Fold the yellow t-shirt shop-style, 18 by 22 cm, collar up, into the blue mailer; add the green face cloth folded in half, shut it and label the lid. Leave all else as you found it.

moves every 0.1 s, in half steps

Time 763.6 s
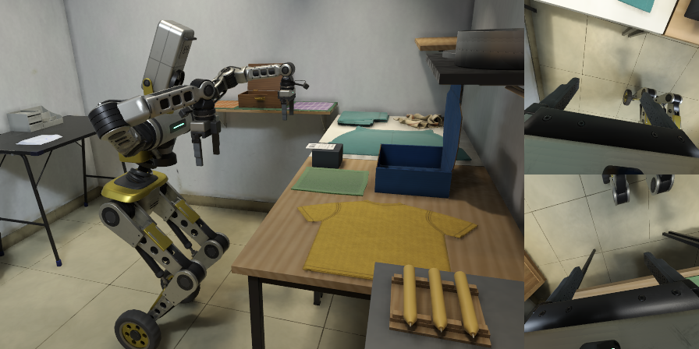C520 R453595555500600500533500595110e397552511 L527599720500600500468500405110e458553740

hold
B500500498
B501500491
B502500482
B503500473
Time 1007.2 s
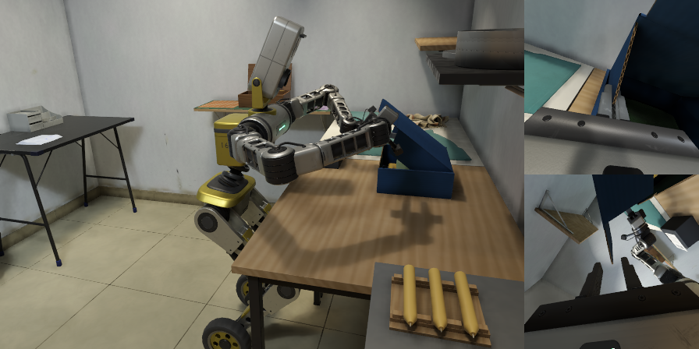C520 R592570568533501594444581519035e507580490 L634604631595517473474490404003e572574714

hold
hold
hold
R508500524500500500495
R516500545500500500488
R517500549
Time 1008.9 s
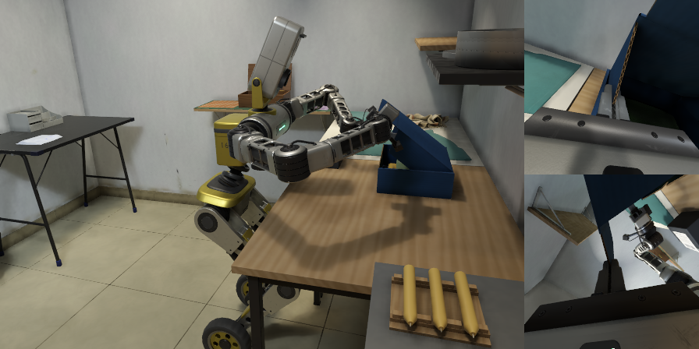C520 R596570579533500594443580520002e515580494 L634604631595517473474490404003e572574714

L495500514500502503500
L485500519507506510500
L472498518515512516500
L460496517515516519500
L454498517515516519500
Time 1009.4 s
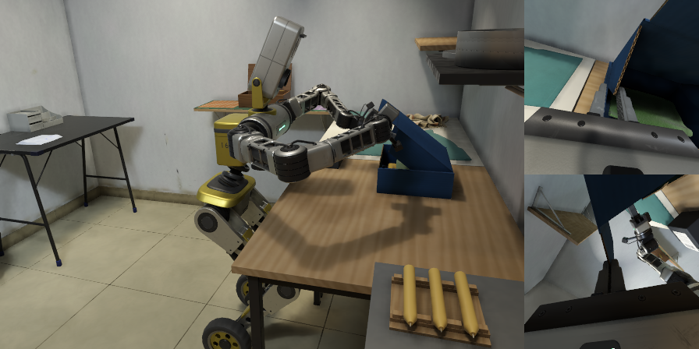C520 R596570579533500594444580520002e515580494 L628604635590529468468495406020e564574722

L460498517518516519500
L471496517518516519500
L488494522513514518500
L501490528509512517503
L510488539508510515500
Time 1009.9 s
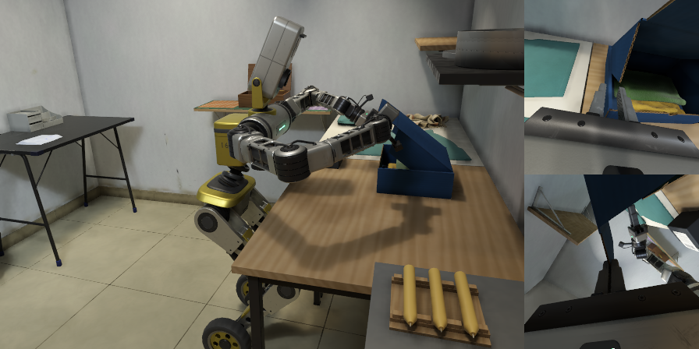C520 R596570579533500594444580520002e515580494 L622602641578548461455500411023e553578730

L513484548509508514500
L514482552509508514500
L514482549508510515500
L508480538508510515500
R500502500499500499500 L506476525509508514506
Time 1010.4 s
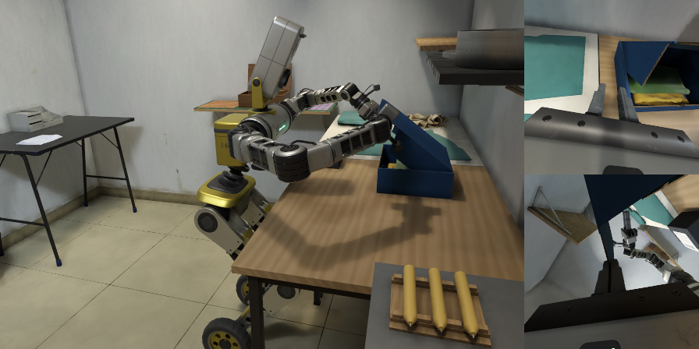C520 R596570579533500594444580520002e515580494 L626597654567561459448500415023e547582733

R499504501497500489500 L506468511509500517500
R496508502492500479500 L508462500509492520505
R494510500491500475500 L515452492509488520500
R494512500489500473500 L524446489509486520503
R494512503491500472500 L528442485509486520500
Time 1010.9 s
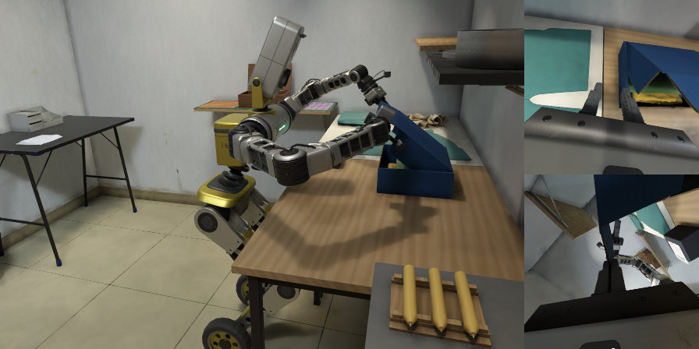C520 R595572579533500594458590514003e514583493 L629586654558575468453498412034e557569726

R494512503491500472500 L531440482511488518503e542422443
R496510502491500472500 L529446481511488518500
R496510502491500472500 L526452481511486521503
R496510502491500472500e494508497 L525466479511486521500
R497510500491500475500 L520478478509488517500
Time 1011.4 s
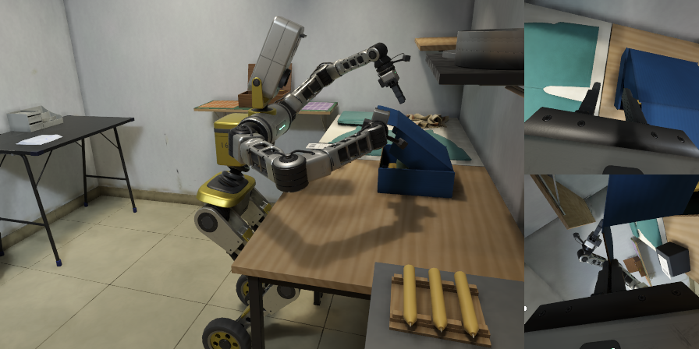C520 R594575580533500595481598507003e514586493 L637572648545588482464500407040e568550709

R497512500492500476500 L510492474505492513500
R497512500494500478500 L505502466503498508503
R496510502492500479500 L498504452503500506500
R496510502492500479500 L494504439503500506500
R497512500492502479500 L488506428502500507500
